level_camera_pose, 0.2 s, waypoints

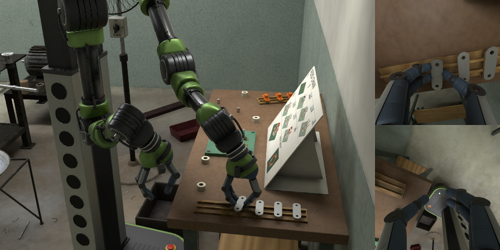R -100 724 1066, 0 100 0, -94 0 -33, 33, tips 0 -26 145, 12 24 146, -12 24 146. L 133 787 1099, 0 100 0, 89 0 -45, 18, tips 0 17 145, 12 -19 147, -12 -17 147. Base. Camera 820, -1 44 90, 100 3 0
R475681516500600500406500467033t500500500i500500500m500500500 L533697525500600500589500455018t500500500i500500500m500500500 B500500500

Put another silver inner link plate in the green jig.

R475681516500600500406500467032t500501500 L534690531500600500589500454003t500493497i500508498m500507498
